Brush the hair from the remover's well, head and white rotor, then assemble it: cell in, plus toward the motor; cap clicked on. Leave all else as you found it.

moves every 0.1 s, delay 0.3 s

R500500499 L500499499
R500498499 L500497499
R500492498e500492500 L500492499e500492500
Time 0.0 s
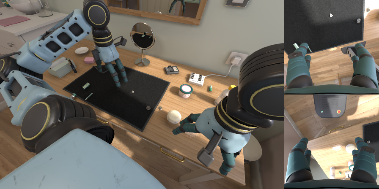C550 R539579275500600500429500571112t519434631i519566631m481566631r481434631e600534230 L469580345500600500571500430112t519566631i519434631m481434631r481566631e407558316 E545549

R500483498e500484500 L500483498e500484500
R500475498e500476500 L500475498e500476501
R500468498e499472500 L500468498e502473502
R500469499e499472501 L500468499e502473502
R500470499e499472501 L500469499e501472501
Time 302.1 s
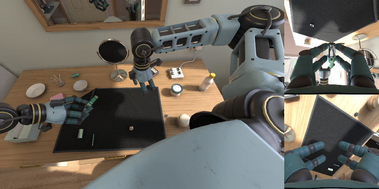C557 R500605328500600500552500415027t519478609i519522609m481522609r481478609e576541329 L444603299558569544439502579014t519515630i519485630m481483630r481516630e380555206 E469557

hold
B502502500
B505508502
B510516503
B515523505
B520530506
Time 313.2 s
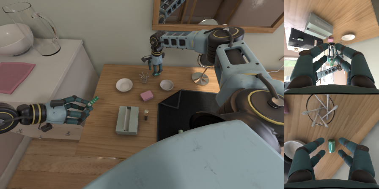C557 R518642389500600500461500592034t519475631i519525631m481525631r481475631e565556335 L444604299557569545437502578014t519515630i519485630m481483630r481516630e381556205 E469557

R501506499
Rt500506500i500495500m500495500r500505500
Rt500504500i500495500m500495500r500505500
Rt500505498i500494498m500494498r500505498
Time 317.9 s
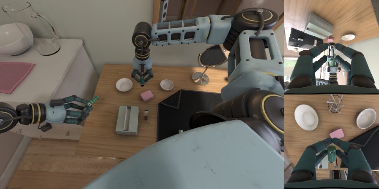C557 R498611347500600500600500495000t519496631i519509630m481518631r481482631e573543333 L444603299557569544437502578014t519515630i519485630m481483630r481516630e381556205 E469557

R486492470499542501500
R489493477500533500500
R494495486500520500500
hold
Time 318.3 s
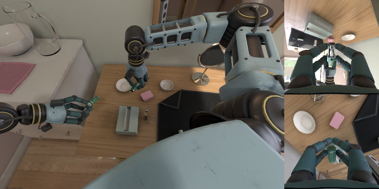C557 R492608334500600500578500437000t519496631i519509630m481518631r481482631e567541334 L444604299557569544437502578014t519515630i519485630m481483630r481516630e381556205 E469557

R500499497
hold
hold
hold
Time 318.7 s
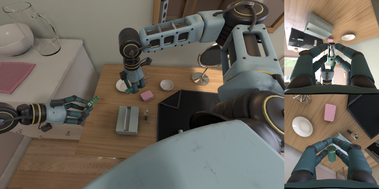C557 R490608330500600501559500419000t519496631i519509630m481518631r481482631e566541334 L443605301558569543439502580014t519515630i519485630m481483630r481516630e378558209 E469557

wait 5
L502503500505500493500
L504506501511500485500
L506510502517501477500
L507511504522500471500
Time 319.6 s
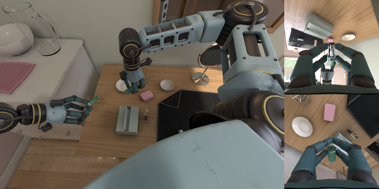C557 R490606329500600500561500421000t519496631i519509630m481518631r481482631e566540335 L444604299557569545438502578014t519515630i519485630m481483630r481516630e381557205 E469557

L507512505524499468500
L507512507524498468500
L507509507522498471500
L507506506519498475500
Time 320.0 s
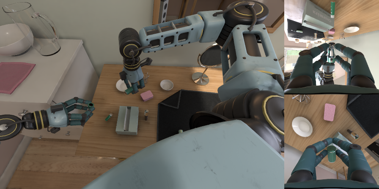C557 R490606329500600500561500421000t519496631i519509630m481518631r481482631e566540335 L446606300571547553439503579014t519515630i519485630m481483630r481516630e383564200 E469557

L506503504515499481500
L504502503511499486500
L503501501
hold
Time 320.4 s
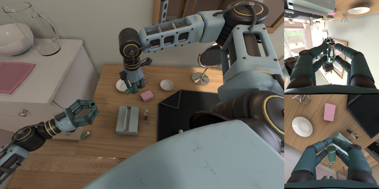C557 R490608330500600500559500419000t519496631i519509630m481518631r481482631e566541334 L448610305581506558442503581014t519515630i519485630m481483630r481516630e387584201 E469557

hold
hold
hold
B497507493
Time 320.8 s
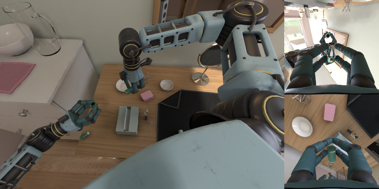C557 R490606329500600500561500421000t519496631i519509630m481518631r481482631e566540335 L450609304579491561439502579014t519515630i519485630m481483630r481516630e395590199 E469557

B492520482
B487534470
B482544461
B480552454
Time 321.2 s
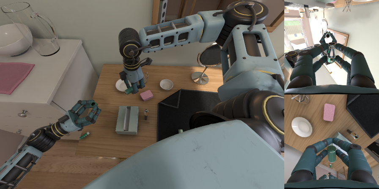C557 R491607327500600500560500420000t519496631i519509630m481518631r481482631e566540331 L450609303580491559441502580014t519515630i519485630m481483630r481516630e393590197 E469557

B479556450
B479556450
B480551454
B484542461
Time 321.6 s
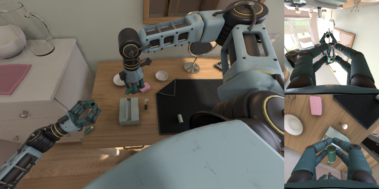C557 R490607325500600501558501419000t519496631i519509630m481518631r481482631e565541332 L449609301581491558442502582014t519515630i519485630m481483630r481516630e392590199 E469557

B488531471
B493518484
hold
hold
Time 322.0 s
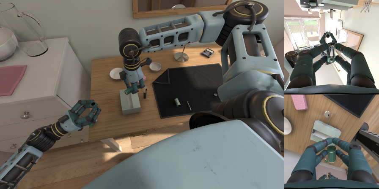C557 R491606327500600501558501419000t519496631i519509630m481518631r481482631e567541331 L449609303581490558442502581014t519515630i519485630m481483630r481516630e391590201 E469557

hold
hold
hold
hold
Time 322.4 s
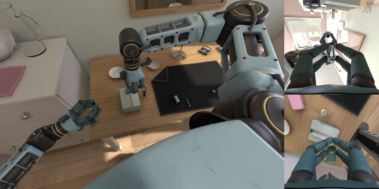C558 R490610331500600500560500420000t519496631i519509630m481518631r481482631e566544335 L449613306580491559441502580014t519515630i519485630m481483630r481516630e393593202 E469557

hold
hold
hold
hold
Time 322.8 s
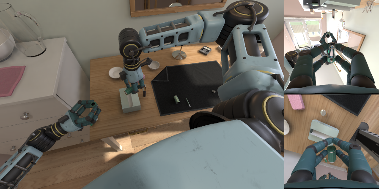C558 R490610330500600500560500420000t519496631i519509630m481518631r481482631e566544335 L449612306580491559441502580014t519515630i519485630m481483630r481516630e393593201 E469557

R512500506 L491498490496499505500
R524500515 L480497480491498510500
R543501527 L464495466485497518500
R556501535 L453494456480496523500
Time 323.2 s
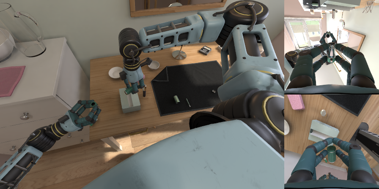C558 R490609329500600500560500420000t519496631i519509630m481518631r481482631e566543333 L449612305580491559441502581014t519515630i519485630m481483630r481516630e392593200 E469557

R565502540 L446493449477495527500
R569503542 L443493447475495528500
R571505541500502499500 L442493447475495528500
R572508538501504499500 L442493447474495528500
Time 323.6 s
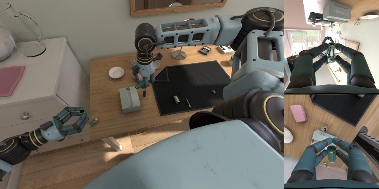C558 R504610338499600500560500420000t519496631i519509630m481518631r481482631e578545329 L437611294577518561437504578014t519515630i519485630m481483630r481516630e386578191 E469557

R574514531501509499500 L442494447474495529500
R575520525500513499500 L444494448475495529500
R576524520500517499500 L451495455478495525500
R576526518500518499500 L461496465483496519500
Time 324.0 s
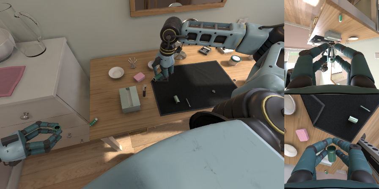C558 R527612353499600500558500418000t519496631i519509630m481518631r481482631e593550320 L417611277560558555431504572014t519515630i519485630m481483630r481516630e385554176 E469557

R576526518501519499500e519508470 L476498479489498512500
R575527518500519499500e514508474 L488499489
R570530516500518499500
R562534514500516499500
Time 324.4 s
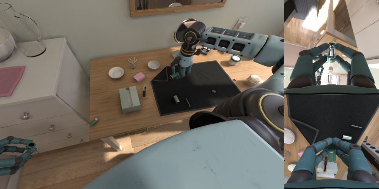C557 R551618361499600500542500409000t519496631i519509630m481518631r481482631e604551308 L401607261538583541426501567014t519515630i519485630m481483630r481516630e392539167 E469557

R544539509501511499500
R526541505
R511543502
R503541500
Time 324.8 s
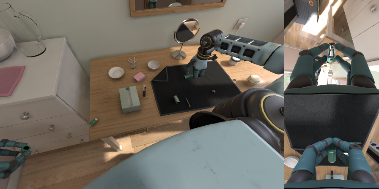C557 R574628366499600499523499403000t519496631i519509630m481518631r481482631e608553301 L399607259535585538425501567014t519515630i519485630m481483630r481516630e392538166 E469557

R501533499
R500524499
R501515499
R500509499
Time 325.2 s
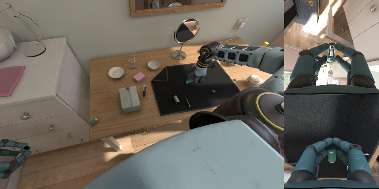C557 R578642367500600500520500402000t519496631i519509630m481518631r481482631e606553305 L399607259535585538425501567014t519515630i519485630m481483630r481516630e392538166 E469557

R500505499
hold
hold
hold
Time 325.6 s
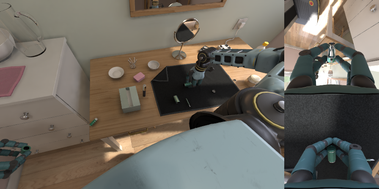C557 R578648367500600500520500402000t519496631i519509630m481518631r481482631e604553307 L399607259535585538425501567014t519515630i519485630m481483630r481516630e392538166 E469557

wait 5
R499501499
R499502499
R499502499t500496500i500502500m500499499r500501499
Rt500485501i500512501m500504500r500496500
R500500499t500478500i500518501m500507500r500493500
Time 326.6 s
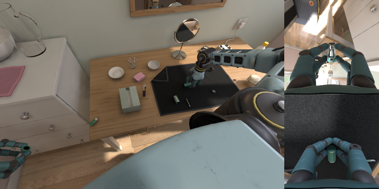C557 R578649367500600500520500402000t519496631i519509630m481518631r481482631e604553308 L399607259535585538425501567014t519515630i519485630m481483630r481516630e392538166 E469557

Rt500482500m500507500r500493500
hold
Rt500497500
hold
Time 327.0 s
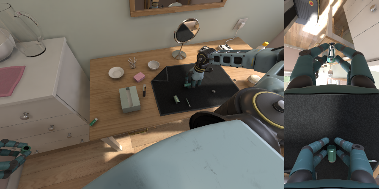C557 R578649367500600500520500402026t519479631i519521631m481522631r481477631e603553308 L399607259536585538425501567014t519515630i519485630m481483630r481516630e392538166 E469557

hold
Rt500501500i500499500
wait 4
R500498499
R500494499
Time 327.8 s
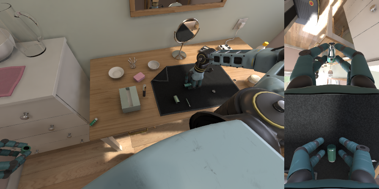C557 R578649367500600500520500402036t519474631i519526631m481526631r481474631e603553308 L399607259535585538425501567014t519515630i519485630m481483630r481516630e392538166 E469557

R500486499
R500474499
R501462499
R501454499
R501452499
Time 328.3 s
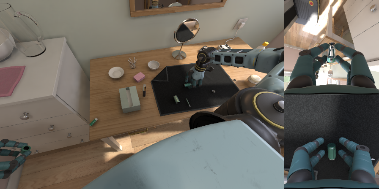C557 R578647367500600500520500402036t519474631i519526631m481526631r481474631e604553307 L399607259536585538425501567014t519515630i519485630m481483630r481516630e392538166 E469557

R500465499
R500481499
hold
hold
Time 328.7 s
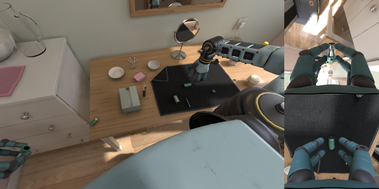C557 R578632367500600501520501402036t519474631i519526631m481526631r481474631e607552302 L399607259536585538425501567014t519515630i519485630m481483630r481516630e392538166 E469557

hold
hold
Rt500498501i500502500m500502501r500498501
Rt500488503i500512502m500512503r500488503
Rt500475503i500526503m500526503r500474503
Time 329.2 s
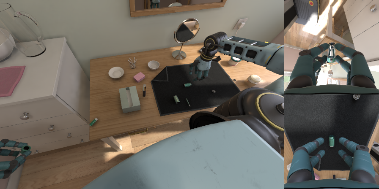C557 R578629367500600500520500402036t519474631i519526631m481526631r481474631e608552300 L399607259536585538425501567014t519515630i519485630m481483630r481516630e392538166 E469557

Rt500468500i500534500m500534500r500466500
Rt500473497i500529497m500529497r500471497
Rm500518497
Rt500493498
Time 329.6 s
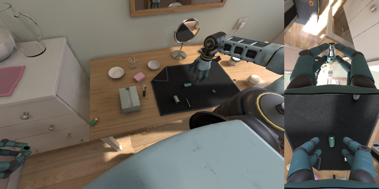C557 R578629367500600500520500402070t519456635i519542634m481542634r481458634e608552301 L399607259536585538425501567014t519515630i519485630m481483630r481516630e392538166 E469557

hold
Ri500502500
R494496498500498500500t500512500i500488500m500488500r500512500
R484491495500494500500t500512500m500488500
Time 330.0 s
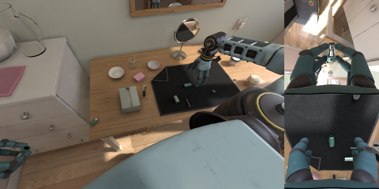C557 R578629367500600500520500402112t519434631i519565631m481566631r481435631e608552301 L399607259535585538425501567014t519515630i519485630m481483630r481516630e392538166 E469557

R468482491500488500500t500511500i500489500m500490500r500511500
R452474487500483500500t500510499i500489499m500490499r500510499
R440468484500479501500t500511498i500489497m500490499r500511498
R434465482500477501500t500511493i500489493m500490497r500511494
R432465481500476500500t500515485i500485485m500488488r500514486
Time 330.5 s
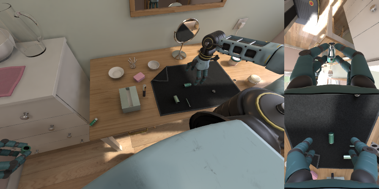C557 R573627366500600500526500403092t519446632i519554631m481555632r481446632e608552301 L399607259535585538425501567014t519515630i519485630m481483630r481516630e392538166 E469557

R432465481499475500500t500515483i500484483m500483482r500516483
R434471479499471500500t500512487i500487487m500485484r500513486
R437480477499465501500t500509491i500491490m500489488r500509489
R440490474499459502500t500508496i500492495m500492493r500508494e475491528 Le500500501
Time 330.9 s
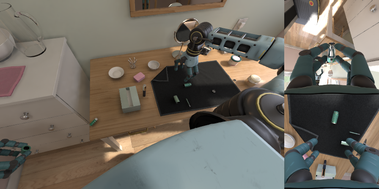C557 R552616361500600501549501413062t519462624i519540625m481542628r481460626e605551306 L399607259536585538425501567014t519515630i519485630m481483630r481516630e392538166 E469557

R442497472499454502500t500502498i500493497m500492496r500507497
R445501471499452502500t500503500i500497499m500498498r500503499
R445504470499451502500t500502500i500497499m500497499r500503499
R445505469499451502500t500502499i500497498m500497498r500503498
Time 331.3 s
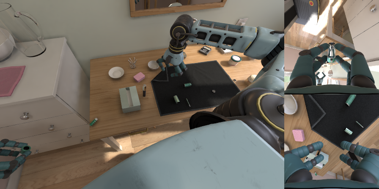C558 R529611353500600500582500443031t519477610i519524610m481525611r481475610e595550318 L399610261536585538426501567014t519515630i519485630m481483630r481516630e392540167 E469557

R445505469499451502500t500503498i500494497m500494497r500506497
R445505470500451503500t500501500i500499500m500499500r500501500e455495525
R445505470500450503500t500500501i500501501r500499501e451494523
R445504470500450503500
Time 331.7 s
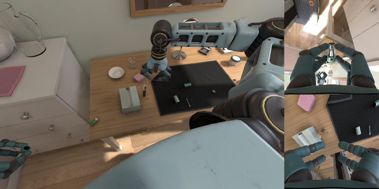C558 R510612343499600499600500496025t519479609i519520609m481521609r481479609e583548328 L399610261536585538426501567014t519515630i519485630m481483630r481516630e392540167 E469557

R445504470500450503500
R445504470500451504500
R444505470500451504500
R444505470500451504500
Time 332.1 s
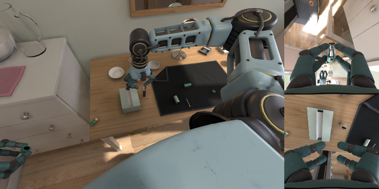C558 R494614334499600498590502544023t519480609i519520609m481520609r481480609e570547333 L399610261536585538426501567014t519515630i519485630m481483630r481516630e392540167 E469557

R445505471500451503500e442501502
R454504475500459503500
R472502484500474503500
hold
